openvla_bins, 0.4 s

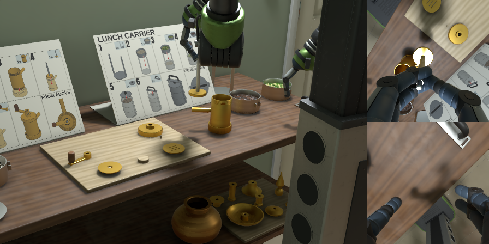R 393 -92 1742, -3 92 39, 99 8 -11, 79, tips 0 -49 146, 12 48 147, -12 48 146. L 36 -197 1574, -4 92 39, -94 -17 29, 0, tips 0 2 142, 12 -3 144, -12 -2 144. Base. Camera 700, 4 -92 -40

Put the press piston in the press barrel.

129 128 128 128 128 128 161 128 128 128 128 128 128 128 128 128 175 123 152 128 128 128 0 128 128 128 128 128 128 128 128 128 128 128 128
